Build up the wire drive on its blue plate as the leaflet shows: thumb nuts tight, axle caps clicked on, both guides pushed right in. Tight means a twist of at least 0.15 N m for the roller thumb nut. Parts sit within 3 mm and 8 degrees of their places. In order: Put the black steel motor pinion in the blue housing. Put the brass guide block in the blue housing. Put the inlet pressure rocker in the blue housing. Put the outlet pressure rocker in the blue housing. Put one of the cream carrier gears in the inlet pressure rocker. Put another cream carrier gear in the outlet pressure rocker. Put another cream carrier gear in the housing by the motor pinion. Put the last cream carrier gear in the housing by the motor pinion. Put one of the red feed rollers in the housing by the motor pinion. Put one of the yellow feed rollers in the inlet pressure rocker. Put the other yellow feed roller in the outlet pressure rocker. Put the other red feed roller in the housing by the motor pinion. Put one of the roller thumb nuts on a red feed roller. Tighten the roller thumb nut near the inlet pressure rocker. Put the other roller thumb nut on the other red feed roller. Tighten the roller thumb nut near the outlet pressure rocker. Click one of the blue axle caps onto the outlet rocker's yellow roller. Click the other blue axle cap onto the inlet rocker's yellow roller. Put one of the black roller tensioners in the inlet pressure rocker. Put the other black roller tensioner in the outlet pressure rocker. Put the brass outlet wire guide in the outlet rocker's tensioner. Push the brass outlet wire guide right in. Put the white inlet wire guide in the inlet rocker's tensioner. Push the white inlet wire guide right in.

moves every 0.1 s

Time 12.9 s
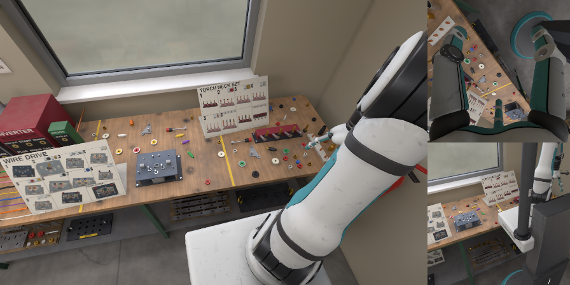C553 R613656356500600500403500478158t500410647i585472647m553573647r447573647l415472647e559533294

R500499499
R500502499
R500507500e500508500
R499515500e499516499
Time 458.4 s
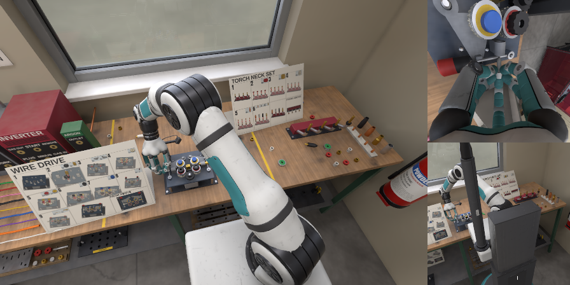C553 R445686357512587452433471432009t500484645i515495645m507510646r494508645l489496646e491568328

hold
R502498499i470508477m476474472l532517470
hold
R503498499502500501500
R505498499504500501500
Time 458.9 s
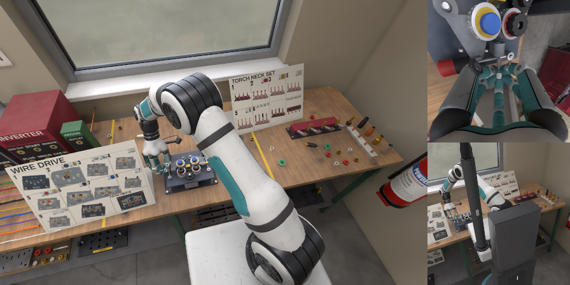C553 R446686357511588453433472431009t500484645i515495645m507510646r494508645l489496646e491567327

R505498500505500500500
R505499500504500500500
R505499500504500500500
R506499500505500500500
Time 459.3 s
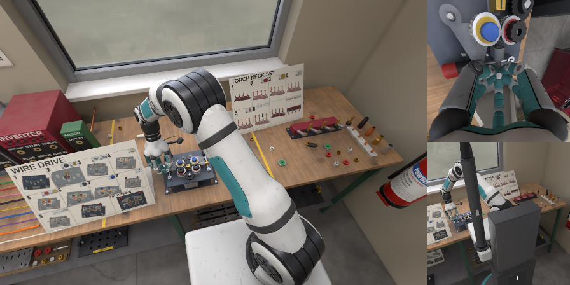C553 R448686358511590458433476430009t500484645i515495645m507510646r494508645l489496646e493564325

R505499499505500500500m476474471l532517469
R505499499505500501500
R506499499505500501500
R506499500504500500500
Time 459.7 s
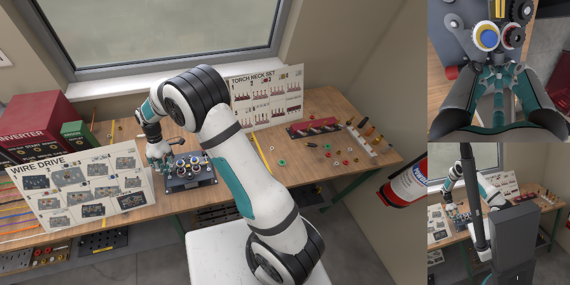C553 R450686358511593466433482428009t500485645i515495645m507510646r494508645l489497646e494560323

R504499499503500500500
R502499499501500500500
R501499499
hold
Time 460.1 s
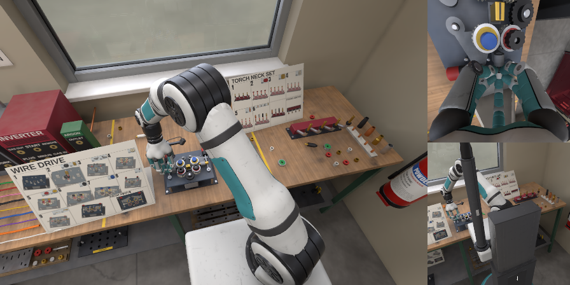C553 R450686358511594467433483428009t500485645i515495645m507510646r494508645l489497646e494559322

Rt500515491i477506485m481479480r514480483l527513478
Rt500505497i492502496m493492495r505493495l510505494
Rt500499500i501500500m500501500r500501500l500501500
Rl499500500
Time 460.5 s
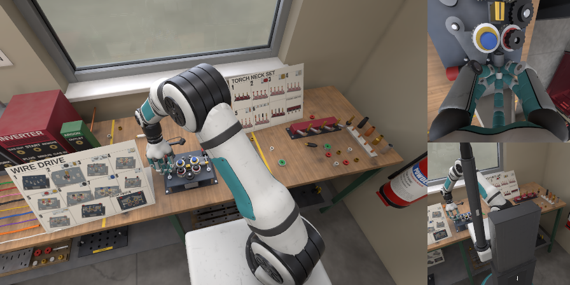C553 R450686358511594467433483428012t500483645i517495646m508511647r494509646l488496647e494559322

Rm500500499r500500499
Rt500499500i500499499m500500499r500500499l500500499
Rt500497500i502499499m501501499r499501499l498499499
Rt500495500i503498499m502502499r498502499l497499499
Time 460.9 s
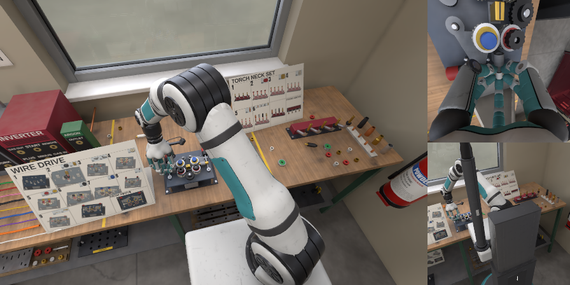C553 R450686358511594467433483428015t500482645i519495645m510513646r493511646l486495646e494559322

hold
Rt500496500i501499500r499501500
R501498500i499501501
R500491501t500497501
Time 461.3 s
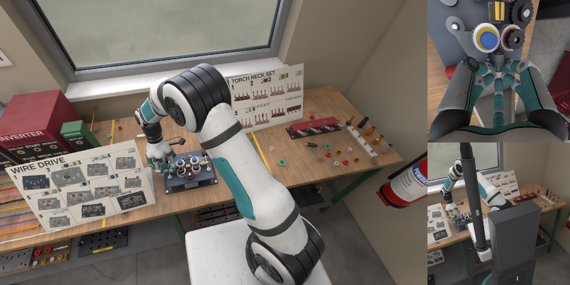C553 R450686358511594467433483428020t500478644i520494645m511514646r491512645l484495646e494559322

R498484501500500501500t500496502i502499501m500501501r499501501l500500501
R495487501497501505500t500501502i499500501m498498501r501498501l503501501
R492496501493502510500i497500501
R490501501491503512500t500504500m497496500r502497500l504501500
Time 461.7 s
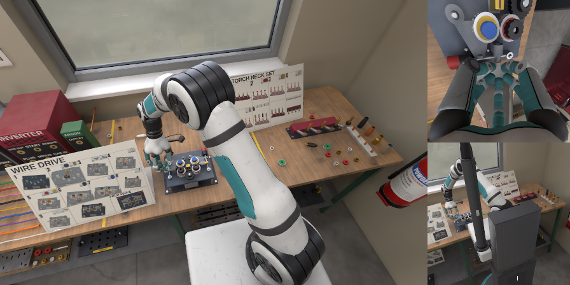C553 R447682359503593463434474430020t500478647i520494647m510514647r492512646l486495647e496558323

R491500500492503511500t500505500i495501500m497496500r503496500l505502500
R495499499495502507500t500505500i495502500m497496500l505502500
R499500499t500505500i495502500m497496500r503496500l505502500
R501503497t500505500i495502500m496495500r503495501l507502501
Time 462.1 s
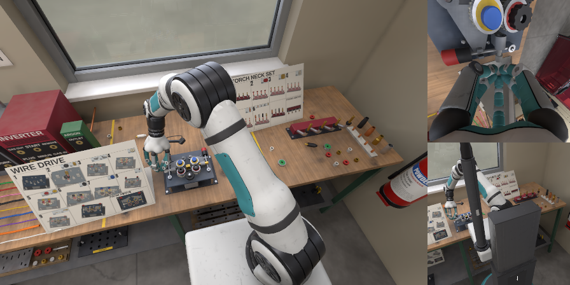C553 R444682359493589455435462434010t500484647i514496647m508509648r494509648l490496648e497560325

R501507495t500505500i494502500m495495500r504494502l508503501
R501509494t500505500i494502499m494493501r504494501l507503500
R500508495t500506499i492503500
R501504497t500507499i492503501
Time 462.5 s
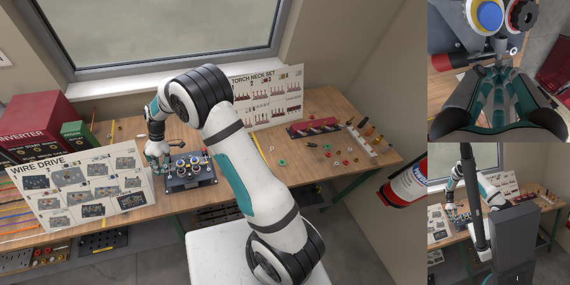C553 R443686357493589455435462434006t500487648i510496650m506508652r494509652l492496651e496561326

Rt500507499
Rt500508498
Rt500507496i489504495m493491495r507490495l510504495
Rt500508495i488505494m493490494r508489494l511504494
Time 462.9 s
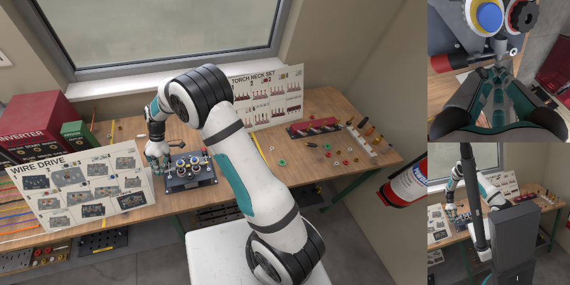C553 R444686357493589455435462434004t500489649i508496651m505507651r493508652l492497651e496561326

R503499499i489504495
R505499500t500507496l510504495
R506499501i490505495m493491495r507490494
R506499501i491505495
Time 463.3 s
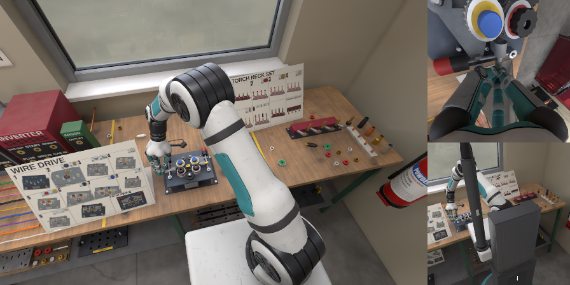C553 R445686357493589455435462434004t500488648i508496651m504506651r493507652l491496651e497561326

R506499500t500511494i484507491m489486491r512485490l516507491
R507499500t500521487i470511479m481473479r521472478l531512479
R507499500t500529479i458515465m474462465r529461464l543515465
R506499500t500527481i461513469m476464468r528464467l540514468
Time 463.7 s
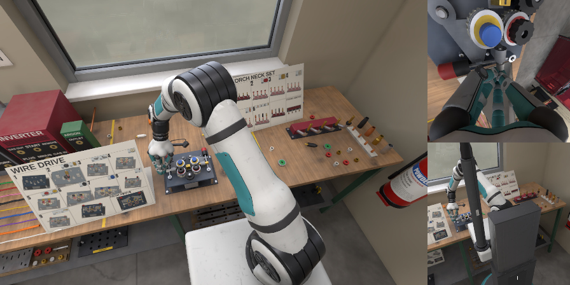C553 R447686357493589456435462434002t500491647i504499649m502508651r492507652l493497650e498561326

R506499499t500527481i461513468m476462466r529462465l541514467
R506499499t500528480i459513466m476461464r531462462l543515464
R507499500
R507499499r531462462
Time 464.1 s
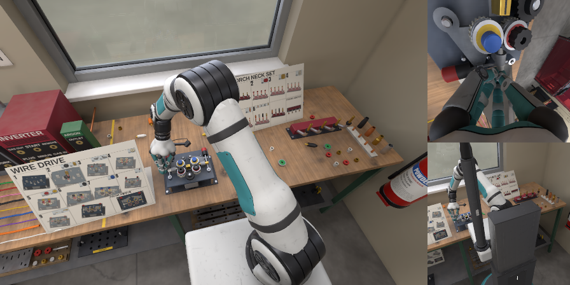C553 R449686358492589456435462434002t500491647i504499649m502508651r492507652l494498650e499560326

hold
R504500498t500525482i463512470m477463468r529464466l539514468
Rt500518487i472509479m481471477r525471476l530511478
Rt500512492i482506488m486479486r520479485l520508487
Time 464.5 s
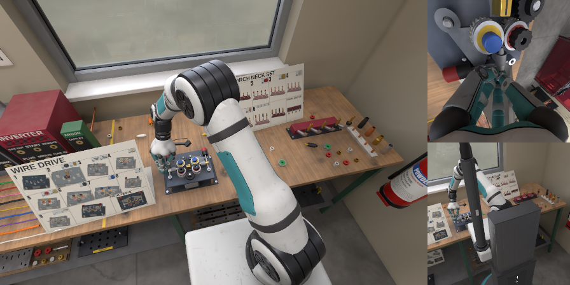C553 R449686358492589456435462434003t500491647i505499650m502508651r492507652l493498651e499560326

R504498498t500520486i470510477m479469475r527469474l532511476
R503490497t500527479i460513465m474461463r532461462l542515464
R502481497t500527480i463512469m475461465r530463465l539514468
R503475498504500499500t500516487i473509479m482473478r522474477l528511478
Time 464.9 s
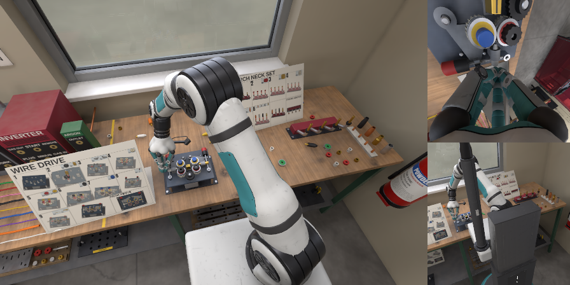C553 R449682357493589456435462434001t500490647i505498650m502506650r493505651l494496650e500558325

R505473500509500499500t500492499i499501493m498495492r506496492l502503493
R507473500512500498500t500477501i524494496m514518497r490519496l477495496
R508474500512500498500t500484500i525493498m516520498r488521497l475494497
R508475500513500498500t500486500i522494500m515519500r487521500
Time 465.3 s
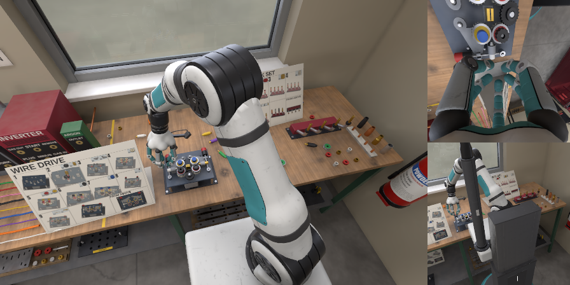C553 R452670359495596473434476429036t500471647i524492646m514520647r485520648l476492646e505547315

R509477500514500498500m508510499r493510499
R509477499513500498500
R509478500512500498500i502500500
R509480500512500498500m501501500
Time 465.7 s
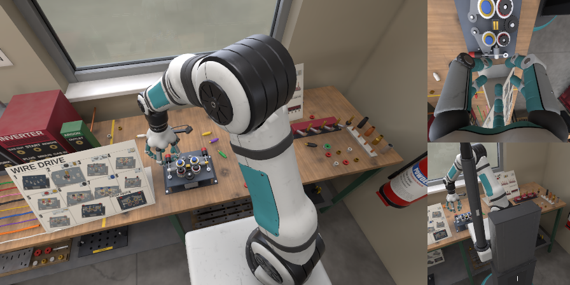C553 R455661359498599490434491426049t500467646i531490647m519526646r481526646l469490647e511538304

R508482500510500498500
R505489500506500498500
hold
R501500499
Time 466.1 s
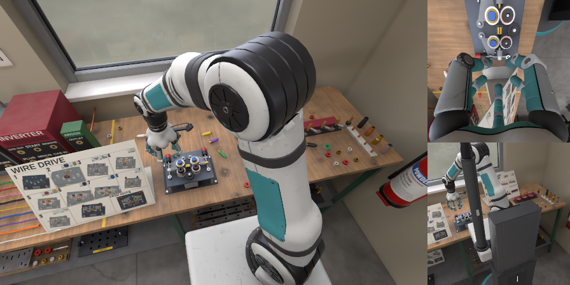C553 R457657360500600500433500425050t500467646i532490647m519527646r480526646l469489647e514536299

R501499499
hold
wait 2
R502499498
hold
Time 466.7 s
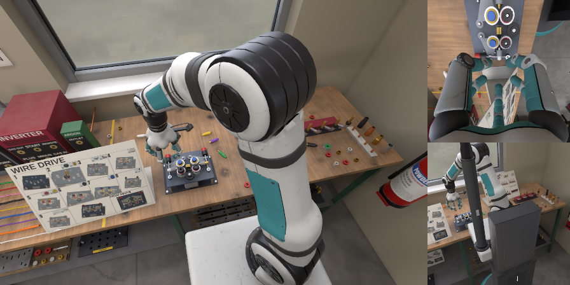C553 R457657360500600500433500425050t500467646i532490647m519527646r480526646l469489647e514535299

R501498499
hold
hold
hold
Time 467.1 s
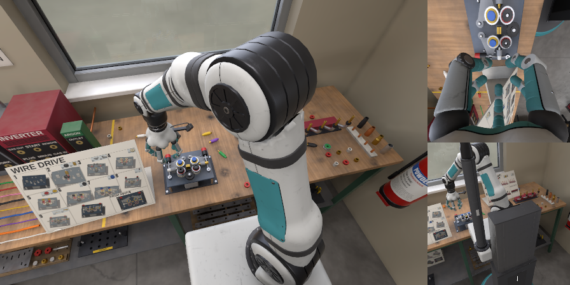C553 R457656360500600500433500425050t500467646i532490647m519527646r480526646l469489647e514535299

hold
hold
hold
hold
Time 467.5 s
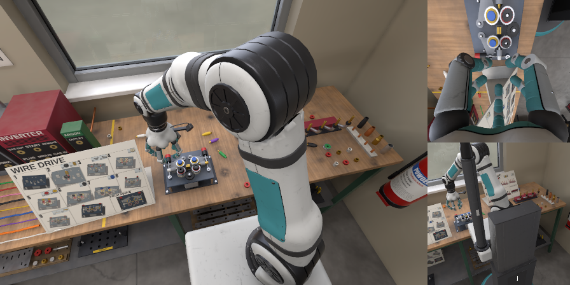C553 R457656360500600500434500425050t500467646i532490647m519527646r480526646l469489647e514535299

hold
hold
hold
hold
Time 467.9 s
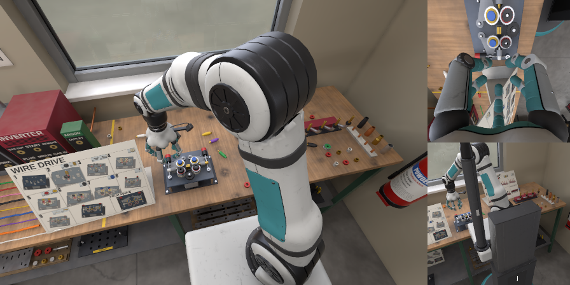C553 R457656360500600500434500425050t500467646i532490647m519527646r480526646l469489647e514535299

done
